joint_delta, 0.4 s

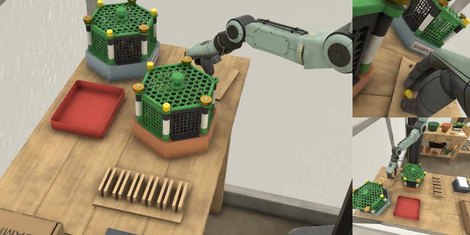R joints 83 16 62 8 -41 -13, 190 -585 30, 0 0 -100, 26 -96 0, 26, tips 19 33 149, 31 78 150, 8 79 149, -13 48 80. Torso joints 834. Camera 1018 432 1038, -44 -60 -67, -82 57 3

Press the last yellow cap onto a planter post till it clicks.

R500499500499501500496t500503500i500496500m500498500r500500500
